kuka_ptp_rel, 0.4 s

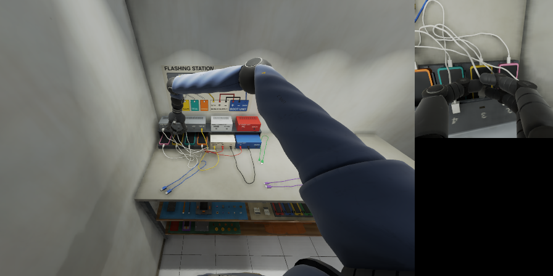R joints 99 7 -114 65 -63 20 77, 947 86 138, 4 17 -99, 25 95 17, 0, tips 0 -13 159, 15 2 159, -15 13 161. Torso joints 748. Base. Camera 143 -16 753, 75 -11 -65, -15 -99 0

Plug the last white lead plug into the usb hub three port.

PTP_REL {A1 1.55, A2 -8.13, A3 -6.27, A4 -6.58, A5 -6.23, A6 -0.33, A7 -3.76}
SET_thumb({thumb_x 0.0, thumb_y 2.4, thumb_z -1.4})
SET_index({index_x 0.0, index_y -1.5, index_z -0.1})
SET_middle({middle_x 0.0, middle_y -1.5, middle_z -0.9})
SET_base({forward 0.0, left 0.1, turn_left -0.01})
